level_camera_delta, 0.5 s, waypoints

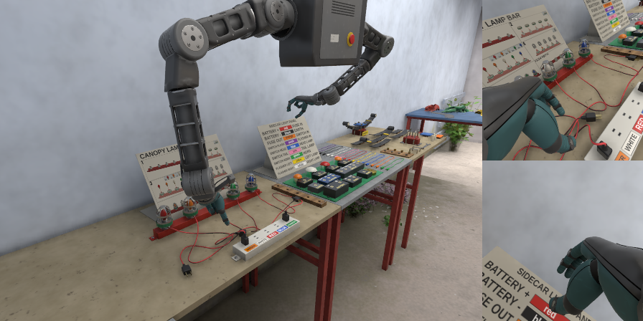R 278 262 1553, -45 82 35, -65 -58 50, 42, tips 15 18 124, 24 75 126, 6 75 125, -10 40 66. L -65 470 814, 35 93 9, 27 -1 -96, 25, tips 15 -19 125, 15 -74 126, 7 -43 74, -10 -40 66. Base. Camera 588, -1 32 95, 100 2 0

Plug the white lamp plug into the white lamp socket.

R500500500500500500499t500500500r500500500 L528564565504536472499t500499500i500500500m500500500r500500499
